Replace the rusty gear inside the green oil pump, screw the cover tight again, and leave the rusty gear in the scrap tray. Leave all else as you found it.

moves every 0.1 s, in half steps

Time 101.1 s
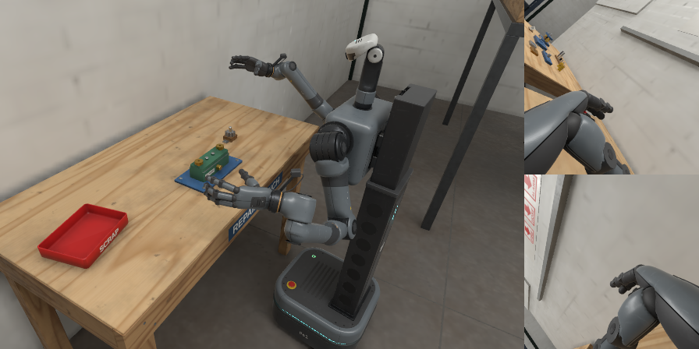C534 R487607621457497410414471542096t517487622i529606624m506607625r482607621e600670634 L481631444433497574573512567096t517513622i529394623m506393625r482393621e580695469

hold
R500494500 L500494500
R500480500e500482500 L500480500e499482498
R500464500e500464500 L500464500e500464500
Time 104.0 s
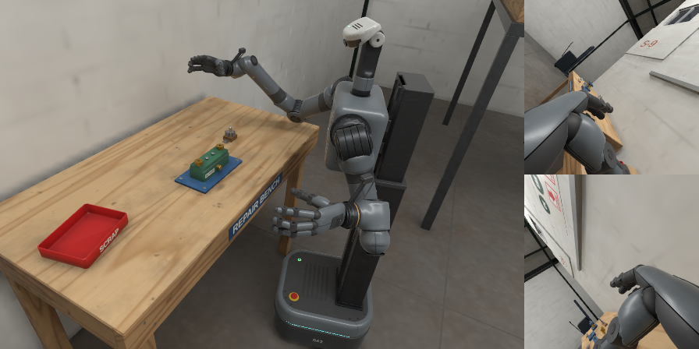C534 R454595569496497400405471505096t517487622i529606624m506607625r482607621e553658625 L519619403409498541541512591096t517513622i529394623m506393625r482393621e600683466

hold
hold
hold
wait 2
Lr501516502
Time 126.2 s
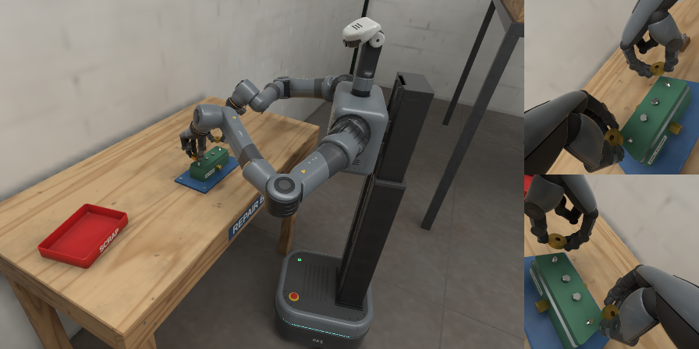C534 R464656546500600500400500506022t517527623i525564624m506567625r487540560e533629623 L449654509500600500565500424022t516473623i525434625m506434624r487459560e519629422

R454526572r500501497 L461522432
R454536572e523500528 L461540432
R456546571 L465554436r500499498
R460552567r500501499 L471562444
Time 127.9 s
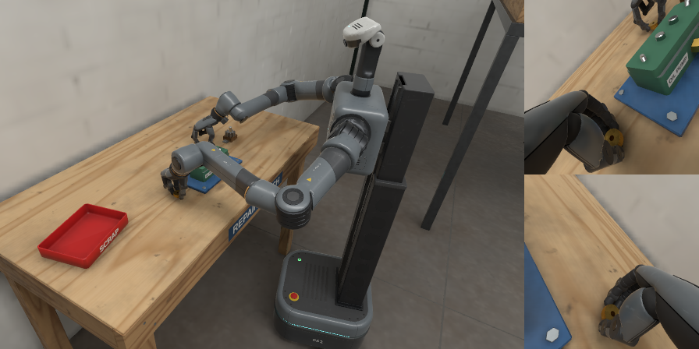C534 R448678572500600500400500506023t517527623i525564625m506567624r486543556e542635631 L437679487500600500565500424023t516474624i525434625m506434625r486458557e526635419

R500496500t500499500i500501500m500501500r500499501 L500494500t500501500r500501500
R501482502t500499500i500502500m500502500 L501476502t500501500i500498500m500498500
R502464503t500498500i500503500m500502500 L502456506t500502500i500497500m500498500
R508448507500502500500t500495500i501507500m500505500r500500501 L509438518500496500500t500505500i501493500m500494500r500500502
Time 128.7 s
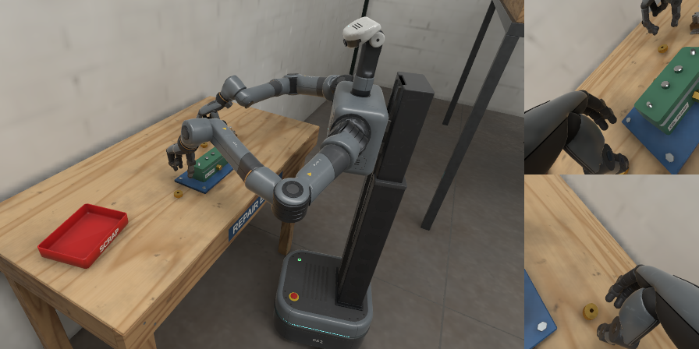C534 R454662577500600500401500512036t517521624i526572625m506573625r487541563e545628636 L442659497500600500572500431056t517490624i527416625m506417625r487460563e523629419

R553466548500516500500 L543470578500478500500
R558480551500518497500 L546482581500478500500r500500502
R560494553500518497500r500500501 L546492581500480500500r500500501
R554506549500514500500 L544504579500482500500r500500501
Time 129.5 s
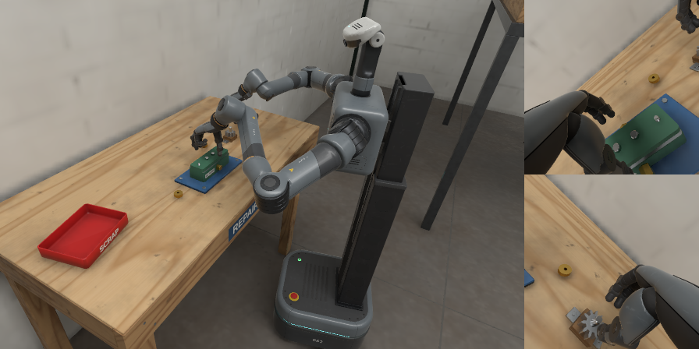C534 R474660596500600500405500531036t517521624i526573625m506573625r487540566e566623650 L460657527500600500587500451080t517502624i528405625m506405625r487460567e512635433

hold
hold
hold
L498506501t500498500i500502500m500503500
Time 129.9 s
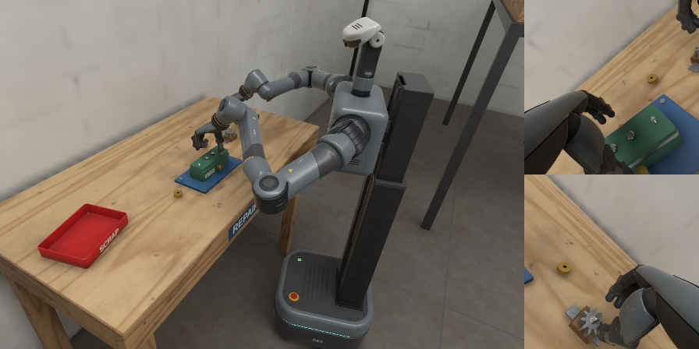C534 R475660596500600500405500531036t517521624i526573625m506573625r487540566e566623650 L460658528500600500587500451080t517502624i528405625m506405625r487460567e512636433

L497514502t500496500i500504500m500505500
L497518502t500496500
L498522501t500496500i500504500m500505500
L498524501t500496500i500504500m500505500
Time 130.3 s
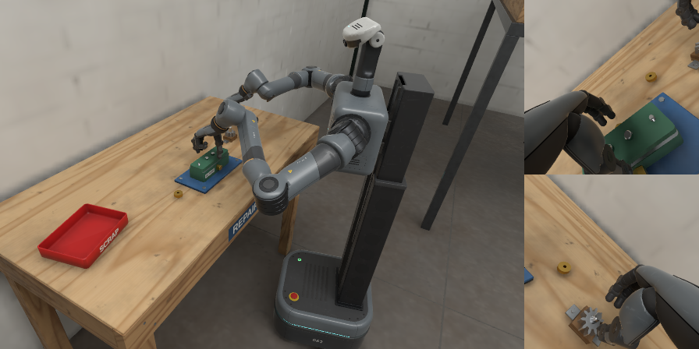C534 R475660596500600500405500531036t517521624i526573625m506573625r487540566e566623650 L459661528500600500587500450071t517497624i528409625m506410625r487460567e512637433

R500500500 L500522500t500496500i500504500m500505500
L500518500t500496500i500504500m500505500e504500495
L500514500t500496500i500504500m500505500
L500508500t499496500i500504500m500505500
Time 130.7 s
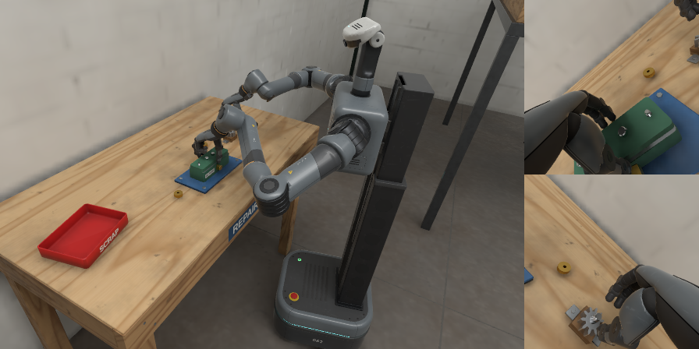C534 R475660596500600500405500531036t517521624i526573625m506573625r487540566e566623650 L459665528500600500587500450062t517493624i527413625m506416625r487460567e513638433

Lt499496500i500504500m500505500
Lt500501500i500504500m500505500
Li500504500m500505500
Li500505500m500500499
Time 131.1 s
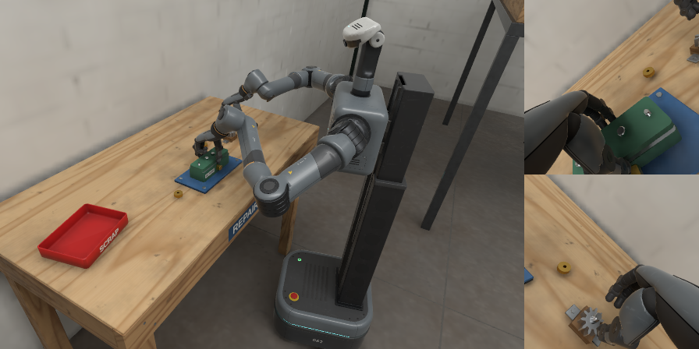C534 R475660596500600500405500531036t517521624i526573625m506573625r487540566e566623650 L459666529500600500587500450057t517493624i527419625m506421625r487460567e513638433

Li500505500
L502500499i500505500m500499500
Lt500492500i500503500m500504500
Lt501476498i499511498m500512498r500500498
Lt502462493i499518496m500519495r500500497
Lt503459491i498521496m500521494
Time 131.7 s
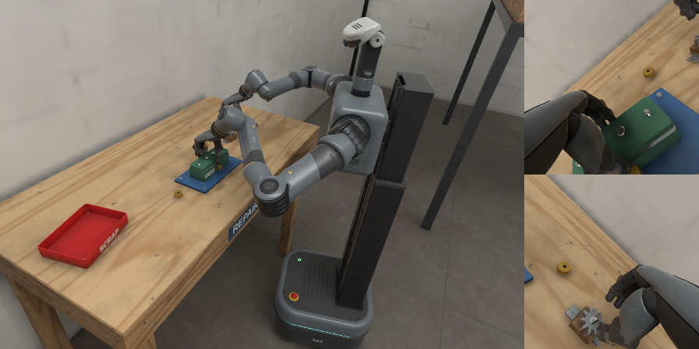C534 R475660596500600500405500531036t517521624i526573625m506573625r487540566e566623650 L459666529500600500587500450052t517490624i526422625m506421625r487460565e513638433

Lt504459490i498522495m500523493r500500497
Lr500500497
hold
Lr500500497
hold
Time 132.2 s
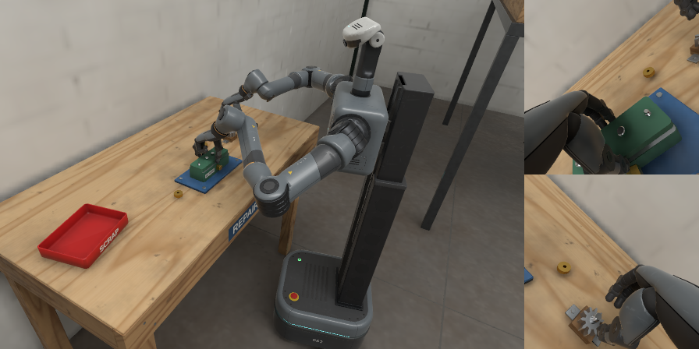C534 R475660596500600500405500531036t517521624i526573625m506573625r487540566e566623650 L459666529500600500587500451052t517490624i526422625m506421625r487460561e513638433

L502496499
L502482499i498523495r500499498
L500466500
L496446501
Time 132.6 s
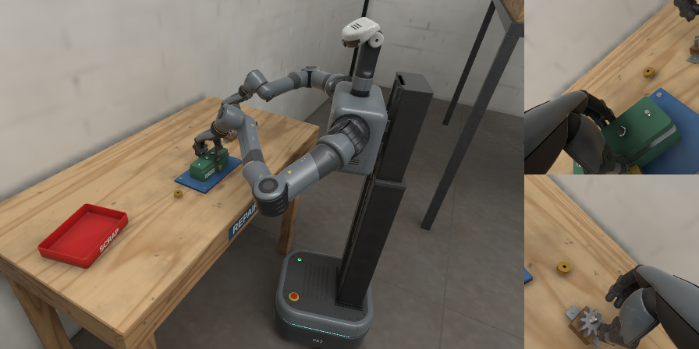C534 R474661596500600500405500531036t517521624i526573625m506573625r487540566e566623650 L459664529501600500587499451051t517490624i526422625m506422625r487459558e513637433

L486440505r500499498
L456458521
L424480535
L410504540
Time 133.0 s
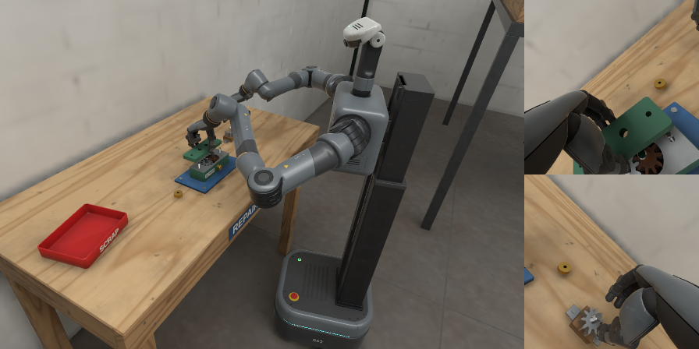C534 R475660596500600500405500531036t517521624i526573625m506573625r487540566e566623650 L450657532500600500587500451051t517490624i526423625m506422625r487458557e507635440

L413526540
L420544537
L431556532
L448562521
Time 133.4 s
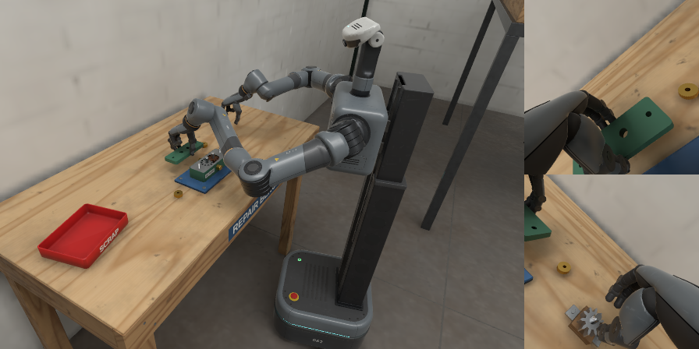C534 R475660596500600500405500531036t517521624i526573625m506573625r487540566e566623650 L432668541501600499587499450051t517490624i526423625m506422625r487458557e502637454

L466558515
L483542508
L497524502e502506503
L503506500e500500497
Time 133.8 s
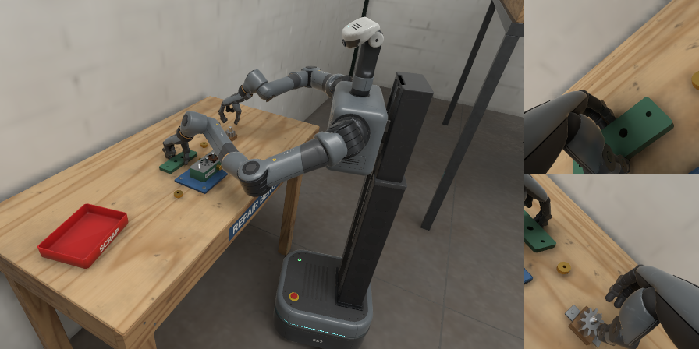C534 R474660596500600500405500531036t517521624i526573625m506573625r487540566e566623650 L426679543500600500587500450051t517491624i526423625m506423625r487458557e502640458

L504500499e500500497
hold
hold
L502504499t502478497i499511498m500511497
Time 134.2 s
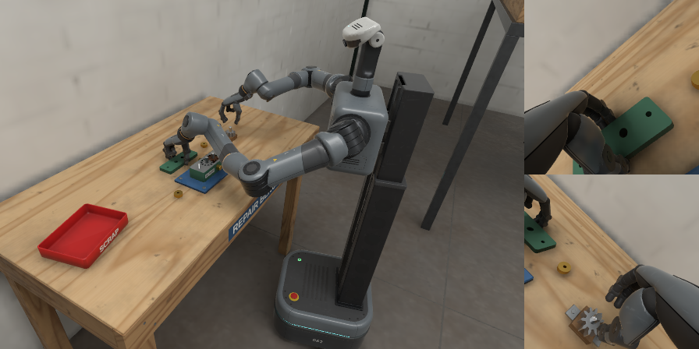C534 R475660596500600500405500531036t517521624i526573625m506573625r487540566e566623650 L427679543499600500587501450051t517491624i526423625m506423625r487458557e502640457

L502502499t500499500i500501500m500501500
Lt500501500i500499500m500499500
L500496500t500501500i500498500m500498500
L502478499t500501500i500497500m500497500
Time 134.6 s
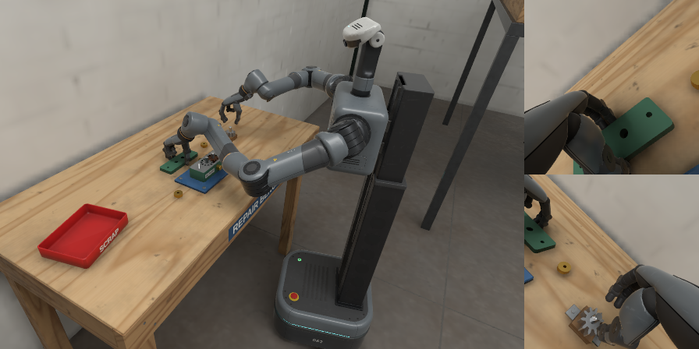C534 R475660596500600500405500531036t517521624i526573625m506573625r487540566e566623650 L427678543500600500587500450056t517494624i527421625m506421625r487458557e502640457

L504454499t500501500i500497500m500497500
L515432494500498500500t500502500i500495500m500495500r500501504
L529420488502494499500t500499500r500502506
L543422480499492498500t500497500i500498500m500498500r500501508
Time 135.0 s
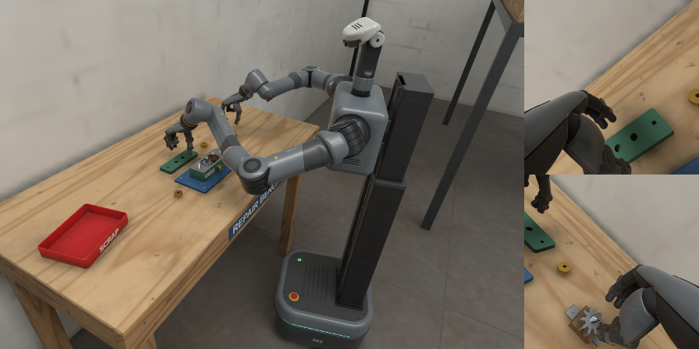C534 R475660596500600500405500531036t517521624i526573625m506573625r487540566e566623650 L431663541500600500588501453062t517494624i527416625m506416625r487460561e501636455

L557430472499490498500e506476461
L571446464500488500500t500497500r500500504
L580468460500486500500
L583490460499486498500
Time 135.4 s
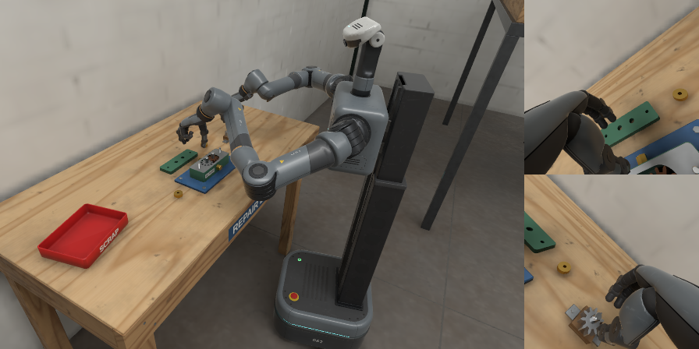C534 R475660596500600500405500531036t517521624i526573625m506573625r487540566e566623650 L447653533499600500592501462059t517491624i527416625m506416625r487460566e505633444

L580506463499488498500r500500501
L561516472499492498500
L540518480
L520512490
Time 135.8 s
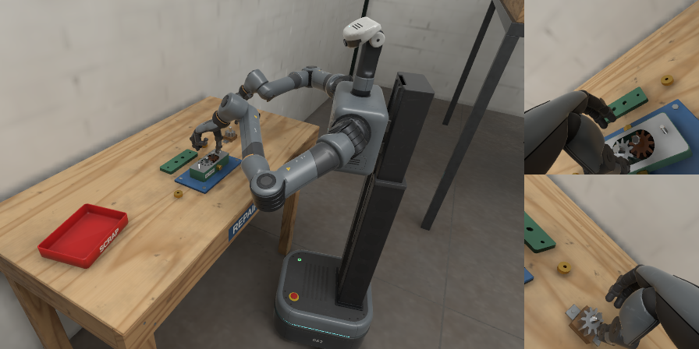C534 R475660596500600500405500531036t517521624i526573625m506573625r487540566e566623650 L459656527499600500594501466058t517491624i527416625m506416625r487460567e510636436

hold
hold
hold
hold
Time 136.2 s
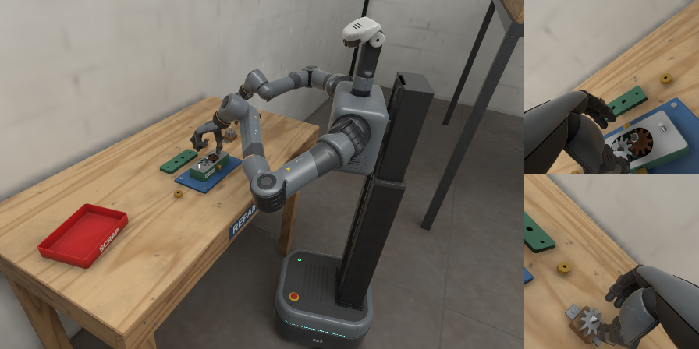C534 R475660596500600500405500531036t517521624i526573625m506573625r487540566e566623650 L459657527500600500594500466058t517491624i527416625m506416625r487460567e511636435

R498506494t500503500i500497500m500497500 L509506516t500498500i500502500m500503500
R496514491t500505500i500495500m500495500 L516514531t500496500i500505500m500505500
R497520492t500505500 L513518530m500505500
R499522496t500504500i500495500m500495500 L508522521t500496500i500505500m500505500
